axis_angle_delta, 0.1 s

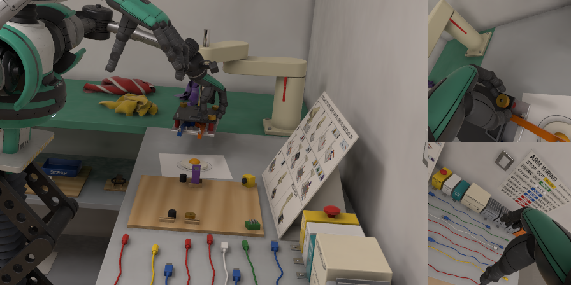R 393 -472 456, 0 0 -100, 100 0 0, 96, tips 15 -12 123, 21 106 124, 4 106 125, -13 107 122, -28 104 102. L 466 425 135, 0 -1 -100, -70 -71 1, 33, tips 15 -23 125, 24 -71 126, 6 -70 125, -9 -40 62, -22 -39 57. Base. Camera 566 -1638 713, -4 95 -31, 99 7 8

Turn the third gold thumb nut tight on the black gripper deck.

right position: 0.1 0.0 0.0; rotation: 0.60 0.80 0.06 0.1; thumb: 0.0 0.0 0.0; index: 0.0 0.0 0.0; middle: 0.0 0.0 0.0; ring: 0.0 0.0 0.0
left position: 0.2 0.1 0.2; rotation: 0.01 0.01 1.00 28.5; gripper: 3.3; thumb: 0.0 0.0 0.0; middle: 0.0 0.0 0.0; ring: 0.0 0.0 0.2; little: 0.1 0.0 0.2
base: 0.0 0.0 0.0
